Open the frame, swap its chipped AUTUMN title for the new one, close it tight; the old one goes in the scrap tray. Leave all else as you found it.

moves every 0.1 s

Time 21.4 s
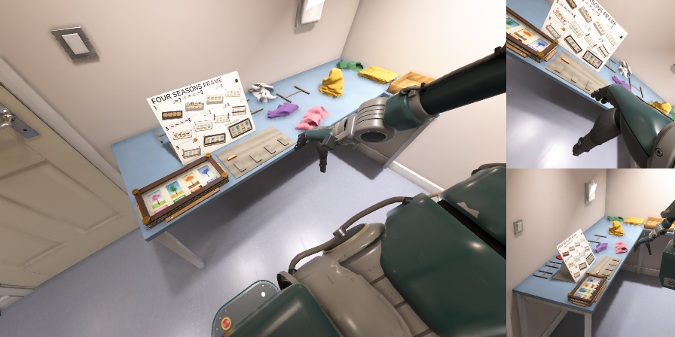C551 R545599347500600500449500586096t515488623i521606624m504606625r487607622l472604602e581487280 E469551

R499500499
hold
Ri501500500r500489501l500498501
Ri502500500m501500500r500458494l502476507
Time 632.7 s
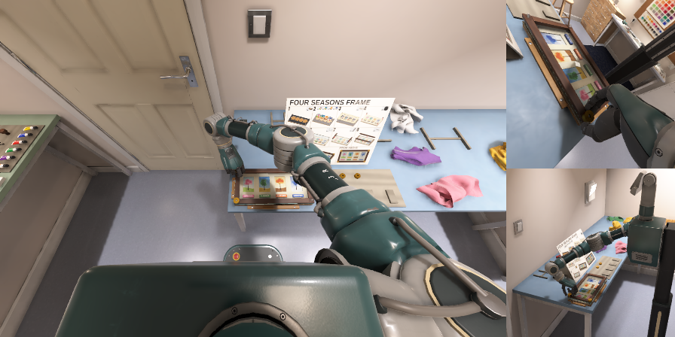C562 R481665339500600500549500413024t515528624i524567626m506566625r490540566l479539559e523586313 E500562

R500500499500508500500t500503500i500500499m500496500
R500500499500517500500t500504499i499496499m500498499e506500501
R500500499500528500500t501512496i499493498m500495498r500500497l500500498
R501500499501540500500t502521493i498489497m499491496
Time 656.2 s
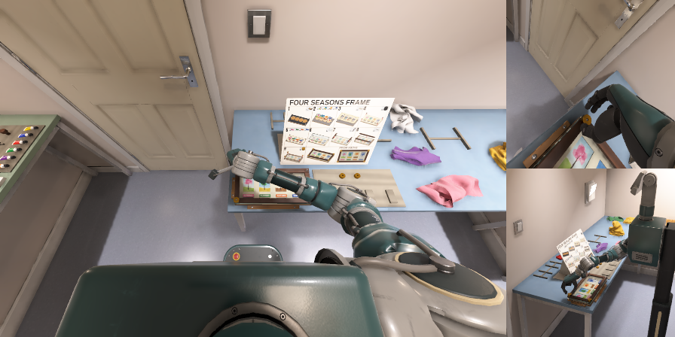C562 R480660338499600500459500591029t515525624i524569625m506569625r490541566l479539560e566616283 E500562

R500504499500469499500
R500504499501467500500e522476517
R501504498501469500500
R501504499500478500500
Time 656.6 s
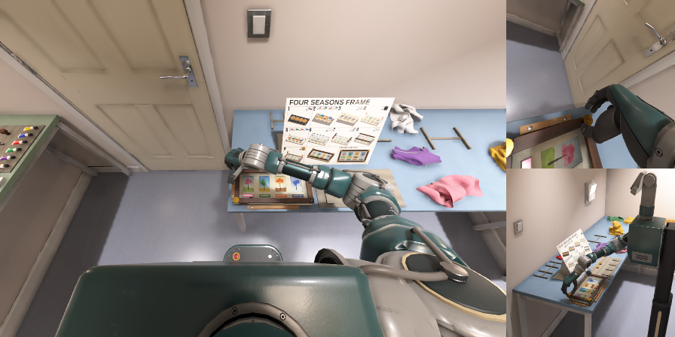C562 R480662338500600501423500564029t515525624i524569625m506569625r490541566l479539560e574607290 E500562

R499505499500487500500
R499507499500494500500
R500507499
R499505499
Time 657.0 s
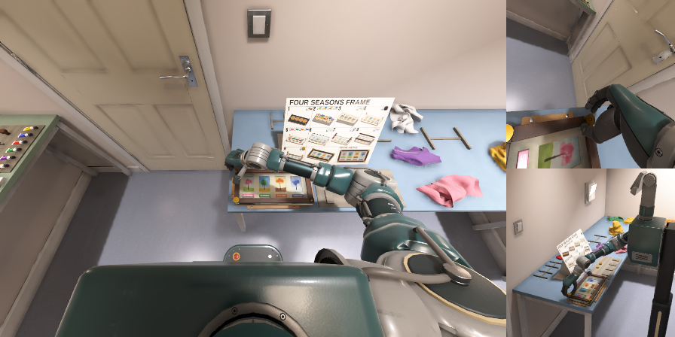C562 R480665338500600500418500558029t515525624i524569625m506569625r490541566l479539560e575605291 E500562

R499502499
hold
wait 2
Rt500504501i500495500m500495500
R499500499500501500500
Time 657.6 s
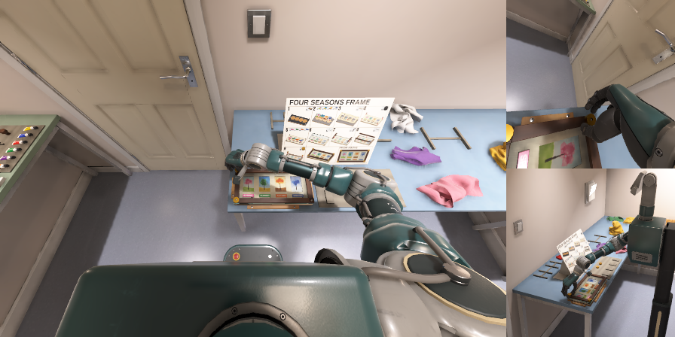C562 R480665338500600500418500558028t515525624i524568626m506568625r490541566l479539560e575605291 E500562

Rt500504500i500494500m500495500
R499500499500501500500i500499500m500499500
R499499499500502500500t500508498i500496499m500496499l500500499
R499499499500503500500t501517495i499493497m500492496r500500497l501500497
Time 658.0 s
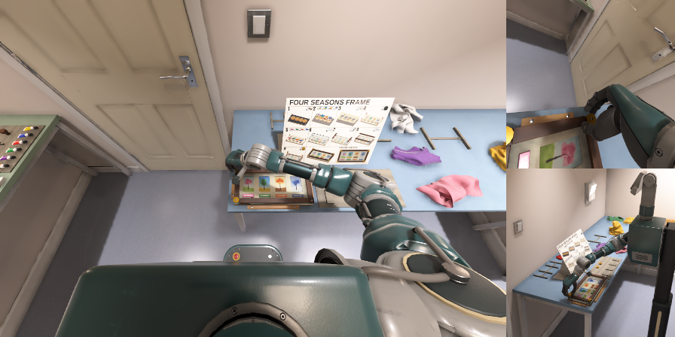C562 R480665338500600500420500560019t514529624i524562625m506564626r490541565l478539559e575606291 E500562

R499500499500505500500t503525491i498489496m499488494
R498499499500509500500t504525491m499488495r500500497
R498499500500514500500i499495499m499487495r500500497l501500497
R498499501501517500500m499485494
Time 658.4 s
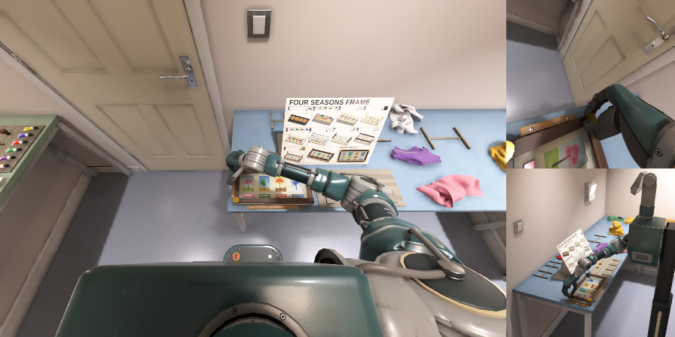C562 R480665338500600500430500572009t514535623i522553622m506565625r490541561l479539555e573609288 E500562

R500500499500495500500i500497499m499484493r500500497
Rm499483493r500501497l500500498
Rt500514494i500497499m500486494
Rm500487495r500501497l500501498
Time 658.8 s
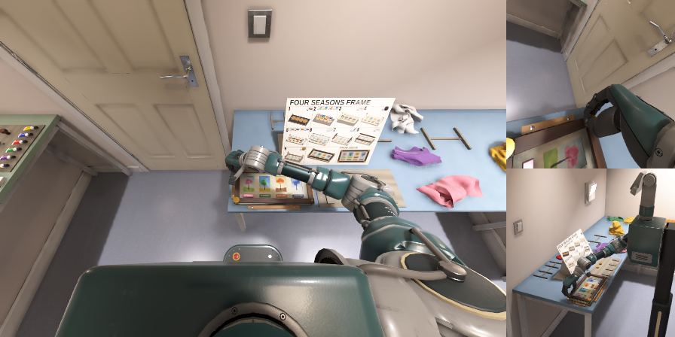C562 R480665337499600499425500566000t519543620i523554623m506562625r490541558l479539553e574608289 E500562

Ri499495499
R499500499500500500500t499510496i499496499m500488495r500501498
R499500499l500501499
Ri500495498m500488495r499501499
Rt499511496
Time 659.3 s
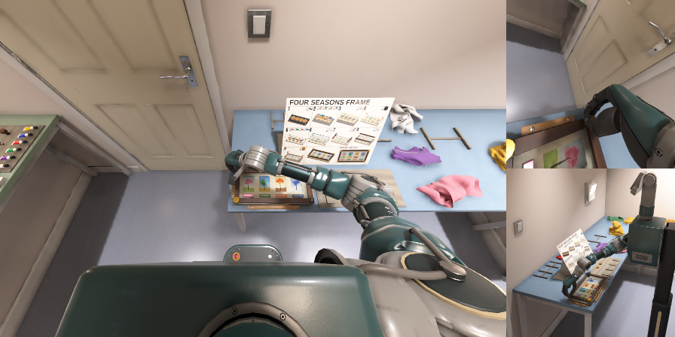C562 R479665337499600499425499566000t518544621i523554623m506560625r490542556l479541551e574608289 E500562

Rt499510496l500501500
R503501499t498502499i499501500m499494497r500499502l500500501
R504501500500501499500t497490502i501509502m500503499r500498507l501499503
R504501500t497482503i501514502m500508500r500498508l501498507
Rt496480504i501512502m500507500r500499507l500499504
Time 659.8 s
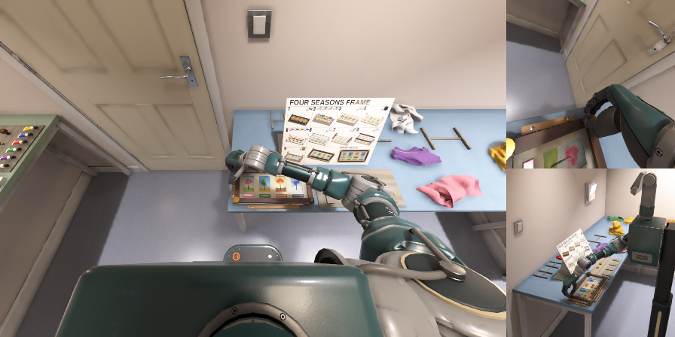C562 R480665337499600499425500566010t518538622i524561625m506565625r490540562l479540555e574608289 E500562

R502501500501500499500t496481503m500506500r500500504l500499502
Rt498493501m500502500l500500502
Rt499500500l501499502
Rt500503500m500499500l500500502
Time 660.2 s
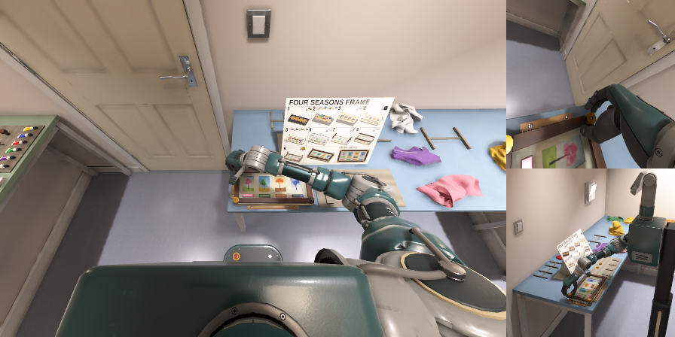C562 R480665338500600500425500566031t514522625i524568626m506570625r490540566l479539558e574608289 E500562

hold
Rl500500501
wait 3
R499498499
R499494499
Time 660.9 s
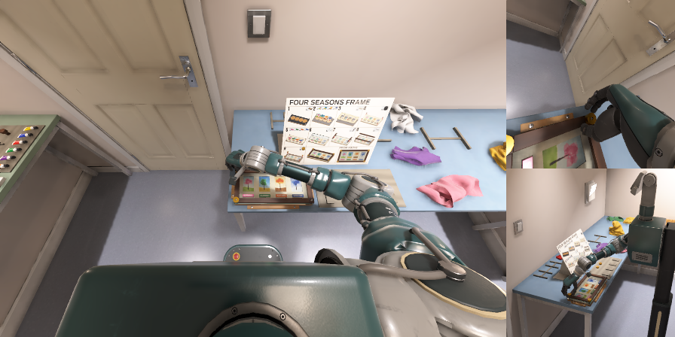C562 R480665338500600500425500566029t515525625i524568626m506569625r490540566l478539559e574608289 E500562

R500490499
R500489499
R499489499
hold
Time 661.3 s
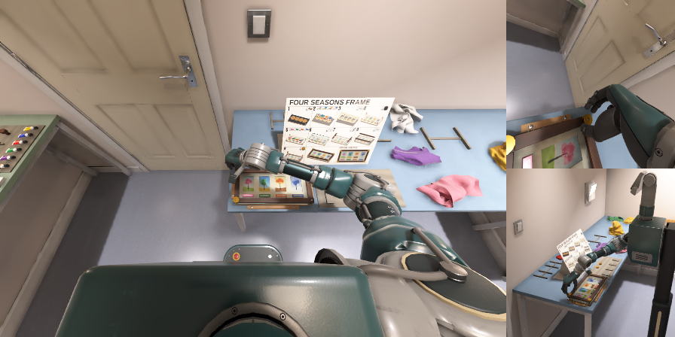C562 R480661338500600500425500566029t515525625i524568626m506569625r490540566l478539559e575607290 E500562

R499497499
hold
hold
R499499499
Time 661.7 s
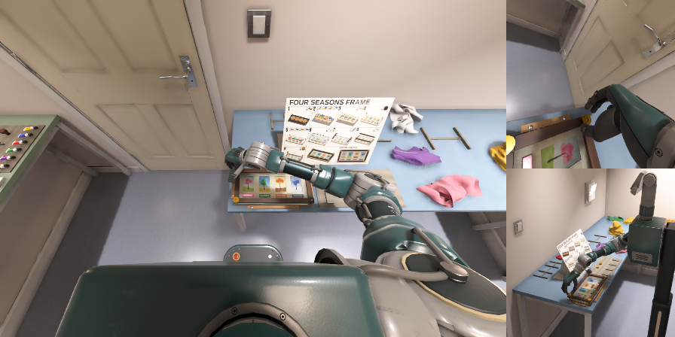C562 R480660337500600500425500566029t515525625i524568626m506569625r490540566l478539559e575606290 E500562

R500494499
R503488499500499499500
R515489497500495499500
R527493495500490500500
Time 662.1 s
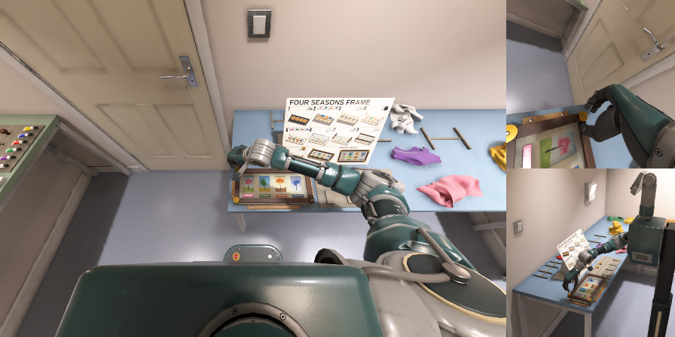C562 R485656337500600500422500562029t515525625i524568626m506569625r490540566l478539559e579604290 E500562

R542496493499486500500
R550496492499483500500
R554495492500481500500
R554495492500481500500
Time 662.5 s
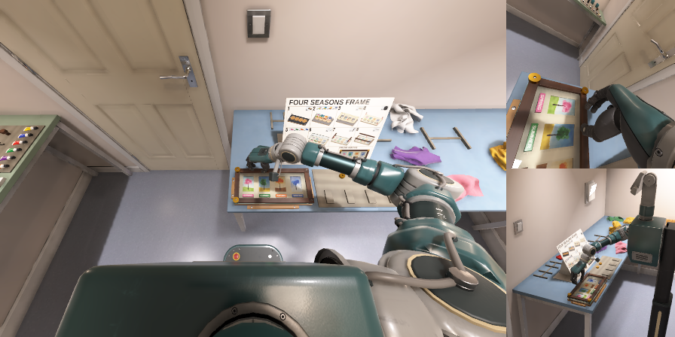C562 R507654334500600500408500540029t515525625i524568626m506569625r490540566l478539559e596592285 E500562

R552496493500482499500
R548496494499483499500
R536497495499487500500
R523498497500492500500
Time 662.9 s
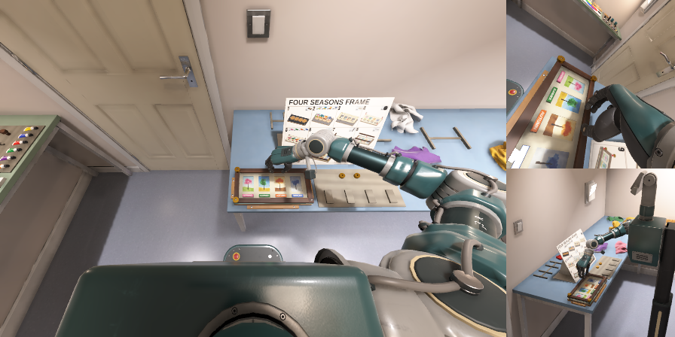C562 R525652332500600500402500520029t515525625i524568626m506569625r490540566l478539559e606581278 E500562

R511499497
R503499498499499500500
R499500499499499500500
hold
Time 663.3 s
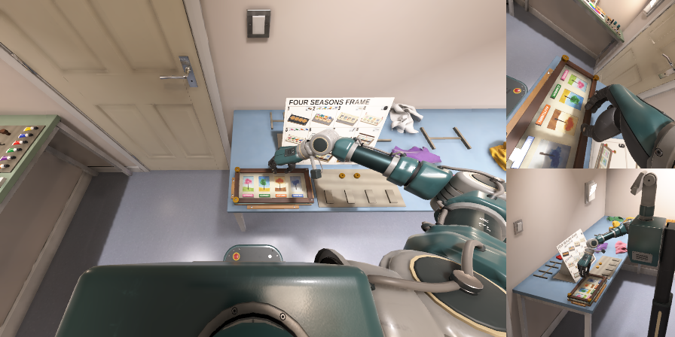C562 R527652331500600499401500517029t515525625i524568626m506569625r490540566l478539559e608581277 E500562

hold
hold
B500499501
B500494501
B500486500
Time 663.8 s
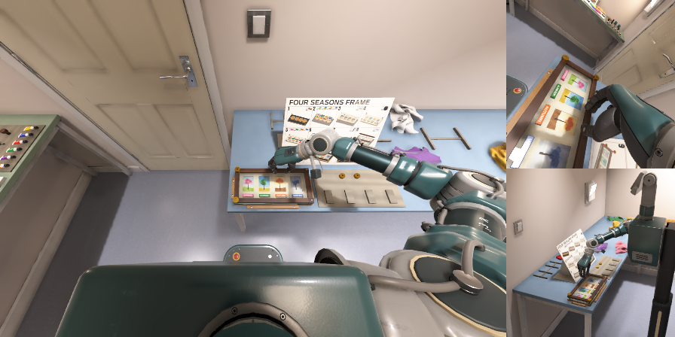C562 R527652331500600499401500517029t515525625i524568626m506569625r490540566l478539559e608581277 E500562

B501479499
B501472499
B501467500
B501462500
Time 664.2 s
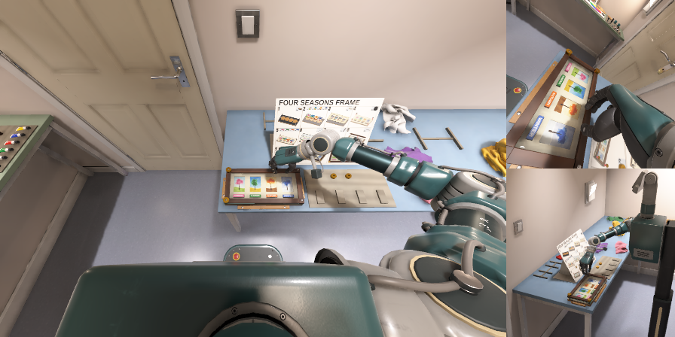C562 R528652331500600499401500517029t515525625i524568626m506569625r490540566l478539559e608581277 E500562

B502458500
B502454499
B502452499
B501451500
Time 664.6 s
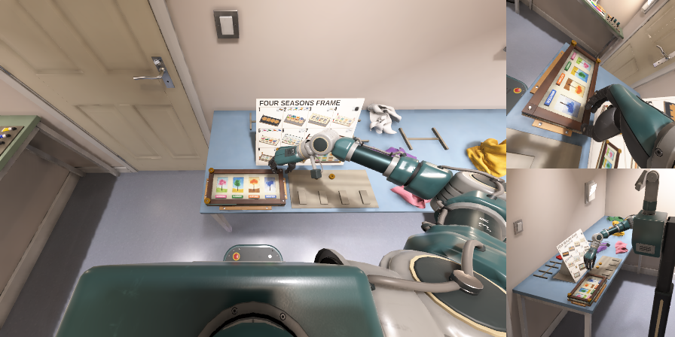C562 R527652331500600499401500517029t515525625i524568626m506569625r490540566l478539559e608581277 E500562

B501451500
B501452500
B502454499
B502457499
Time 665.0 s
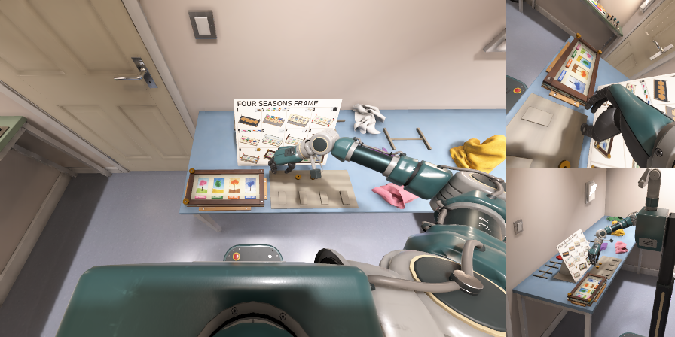C562 R527652332500600499401500517029t515525625i524568626m506569625r490540566l478539559e607581277 E500562

B501461500
B501465500
B501470500
B501476500
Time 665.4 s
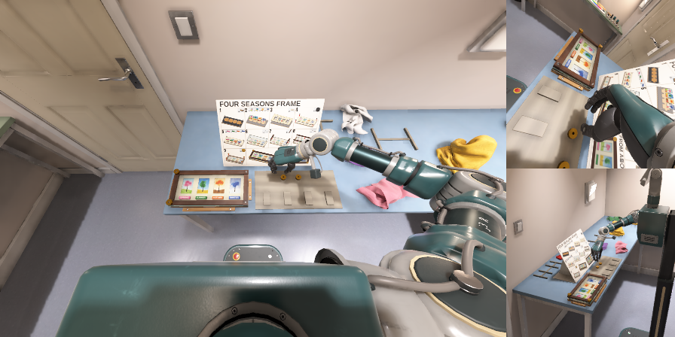C562 R527652331500600499401500517029t515525625i524568626m506569625r490540566l478539559e607581277 E500562

B501483500
B500491500
hold
hold
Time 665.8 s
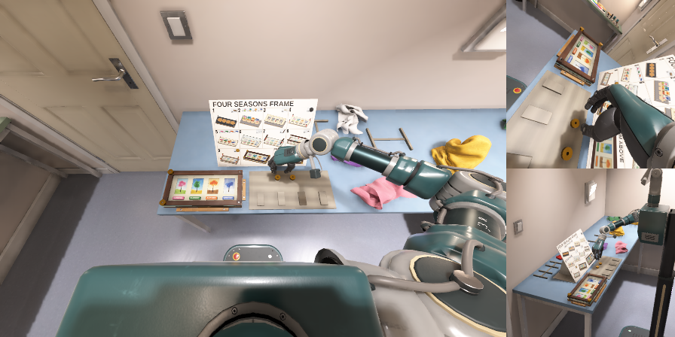C562 R526652331500600499401500517029t515525625i524568626m506569625r490540566l478539559e607581277 E500562

hold
hold
hold
hold
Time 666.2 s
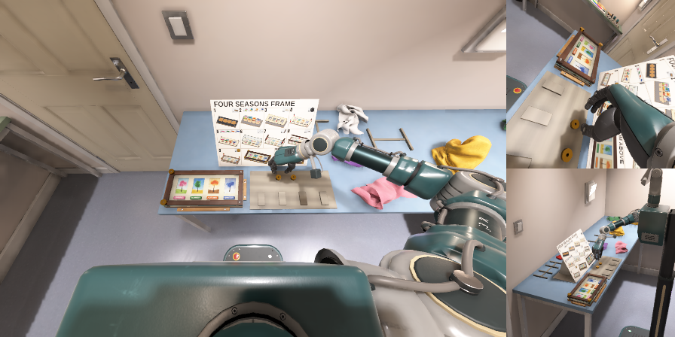C562 R527652331500600499401500517029t515525625i524568626m506569625r490540566l478539559e608581277 E500562

R499499499
hold
hold
R500502499500496500500
R500506499500492500500t500498500i500503500m500503500
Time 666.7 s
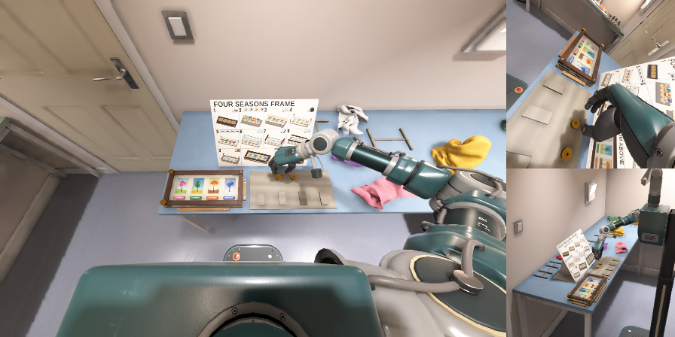C562 R527653332500600499401500515029t515525625i524568626m506569625r490540566l478539559e607581277 E500562

R501510499500486500500
R501514500501481500500m500502500
R501518500501481500500
R501520499500485500500
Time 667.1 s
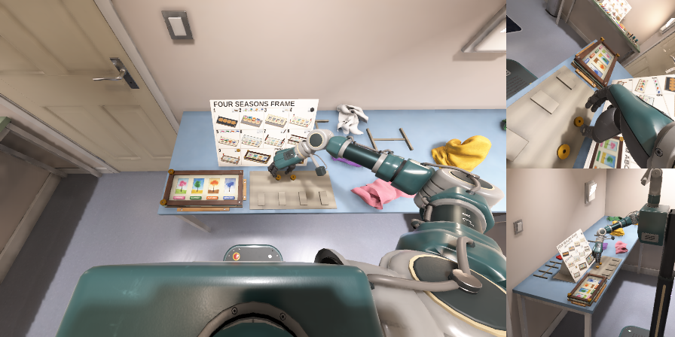C562 R528659332500600500400500490033t514523625i524571626m506571625r490540566l478539559e603585280 E500562

R500518499500492500500
R499514499
R500508499
R500503499500500499500
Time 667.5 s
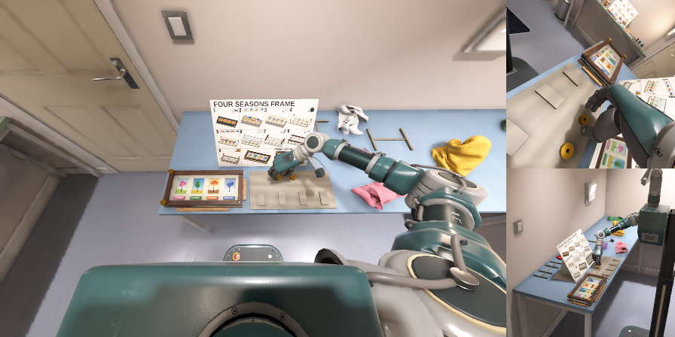C562 R529665332500600500401500483033t514523625i524571626m506571625r490540566l478539559e601588281 E500562

hold
hold
hold
R497506501
R496512503
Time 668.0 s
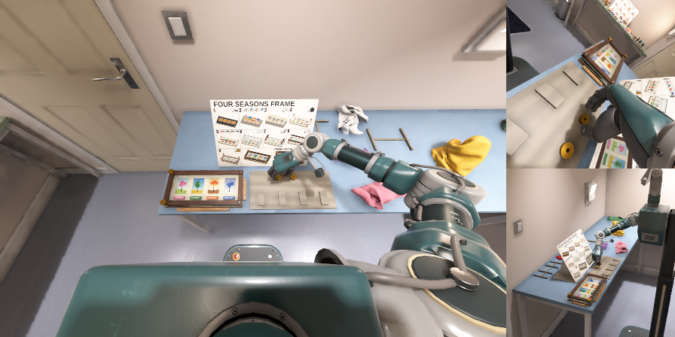C562 R528666332500600500401500483033t514523625i524571626m506571625r490540566l478539559e600588282 E500562

R496513503
R497511502
R499510500
R500508500
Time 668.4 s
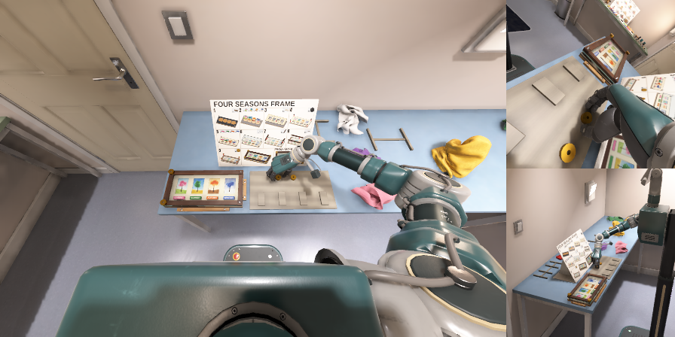C562 R528672333500600500401500483033t514523625i524571626m506571625r490540566l478539559e598591283 E500562

R499505499
hold
Rt500500499
hold
hold
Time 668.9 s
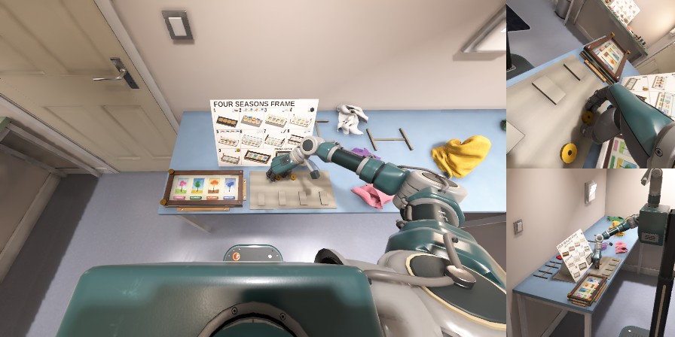C562 R527673333500600500401500483033t515522624i524570625m506571625r490540566l478539559e597592283 E500562

Ri499501500
Rt500502500i500497500m500497500
R500501499t500507500i500495500m500495500
R500500499t500509500m500495500
R500500499t500503500i500494500m500495500
